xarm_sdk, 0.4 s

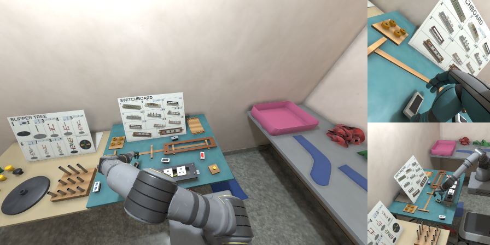R 400 365 59, -1 0 -100, 93 -36 0, 57, tips 12 5 104, 18 74 105, 3 74 105. Base. Head -10 44. Camera 20 146 694, 71 -13 -69, -17 -98 0
arm.set_servo_cartesian([399.6, 365.1, 58.8, -179.7, 0.4, 68.9])
arm.set_gripper_position(600)
arm.move_thumb(12.4, 4.9, 104.4)
arm.move_index(18.0, 74.3, 105.3)
arm.move_middle(3.1, 74.4, 105.5)
base.move(0.0, 0.0, 0.0)
head.move(-9.9, 43.9)

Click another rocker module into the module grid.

arm.set_servo_cartesian([399.8, 365.7, 52.4, -179.8, 0.1, 69.1])
arm.set_gripper_position(603)
arm.move_thumb(12.5, 4.5, 104.4)
arm.move_index(17.9, 74.5, 105.3)
arm.move_middle(3.2, 74.4, 104.7)
base.move(0.0, -0.1, 0.0)
